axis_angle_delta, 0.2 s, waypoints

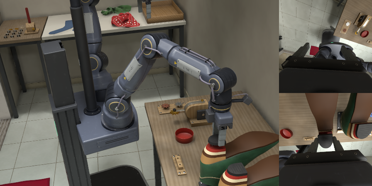R 286 -653 252, 0 1 -100, -21 -98 -1, 48. L 340 163 465, 0 0 -100, 0 -100 0, 110. Base. Camera -251 -1455 990, 27 82 -50, 94 -35 -7

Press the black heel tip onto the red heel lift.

right position: 0.0 -0.2 -0.6; rotation: -0.03 0.27 -0.96 0.5; gripper: 3.9
left position: 0.0 0.0 0.0
base: 0.0 0.0 0.0
